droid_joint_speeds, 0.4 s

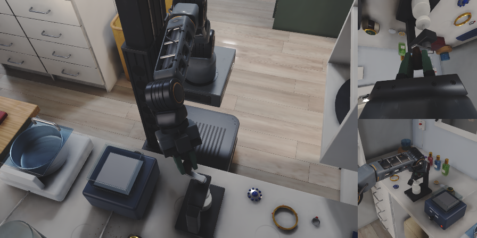R joints 82 26 70 23 56 -41, 198 -585 1073, 38 -44 -82, 76 65 0, 22. Torso joints 393. Camera 335 -916 1749, -24 55 -80, 95 32 -7

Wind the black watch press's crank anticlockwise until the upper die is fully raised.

[0.00, 0.08, -0.12, -0.01, 0.04, 0.02, 0.81, 0.000]
